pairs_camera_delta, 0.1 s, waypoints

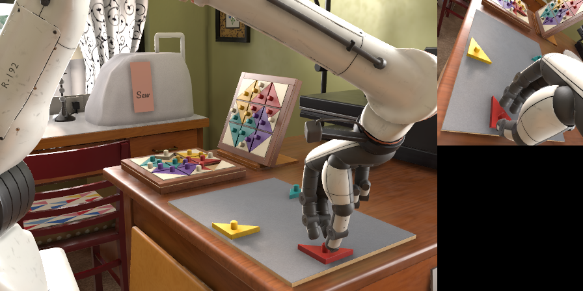R 174 141 742, -1 96 27, -22 -27 94, 20, tips 22 46 177, 34 87 178, 9 88 177, -14 57 94, -31 55 85. Camera 371, 0 -97 -24

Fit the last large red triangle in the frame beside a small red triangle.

position x=+0 y=+13 z=+2 rotation rx=+0.0 ry=+0.0 rz=-0.1 grip=-10 thumb thumb_x=+0 thumb_y=+5 thumb_z=+0 index index_x=+0 index_y=-6 index_z=+0 middle middle_x=+0 middle_y=-5 middle_z=+0 ring ring_x=+0 ring_y=+0 ring_z=-1 little little_x=+0 little_y=+0 little_z=+0
